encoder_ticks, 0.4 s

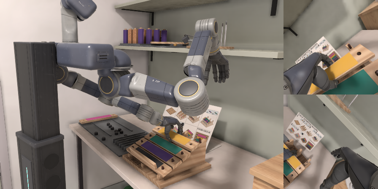R joints 82 91 -45 93 86 -98 10, 429 -427 453, 0 0 -100, 100 0 0, 96, tips 15 -12 123, 21 106 124, 4 106 125, -13 107 122, -28 104 102. L joints -25 62 -86 69 2 -79 89, 464 -238 145, 38 -7 -92, -89 23 -38, 50, tips 15 -13 124, 24 -78 126, 6 -78 126, -10 -43 56, -22 -41 51. Torso joints 620. Base. Camera -504 -848 604, 74 64 -21, 66 -75 2
2977,3084,1534,3106,3030,929,2159,96,15,-12,123,21,106,124,4,106,125,-13,107,122,-28,104,102,1764,2752,1071,2834,2070,1146,3066,50,15,-13,124,24,-78,126,6,-78,126,-10,-43,56,-22,-41,51,620,0,0,2048

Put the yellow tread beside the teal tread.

2977,3084,1534,3105,3030,929,2159,96,15,-12,123,21,106,124,4,106,125,-13,107,122,-28,104,102,1763,2752,1071,2835,2070,1144,3066,61,15,-7,124,24,-84,125,7,-84,126,-11,-42,57,-21,-41,52,620,0,0,2048
